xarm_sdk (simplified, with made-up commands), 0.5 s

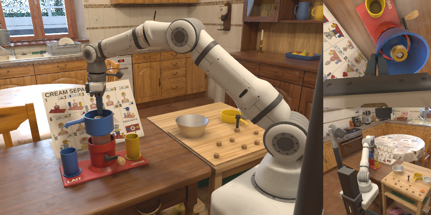R 677 269 225, 0 2 -100, -84 54 1, 4. Base. Camera -256 676 582, 75 -57 -33, -61 -79 -3
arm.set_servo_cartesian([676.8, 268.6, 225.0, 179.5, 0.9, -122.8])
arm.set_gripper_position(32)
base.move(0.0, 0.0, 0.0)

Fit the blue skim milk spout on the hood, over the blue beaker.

arm.set_servo_cartesian([676.6, 268.0, 190.8, 179.4, 1.0, -122.8])
arm.set_gripper_position(2)
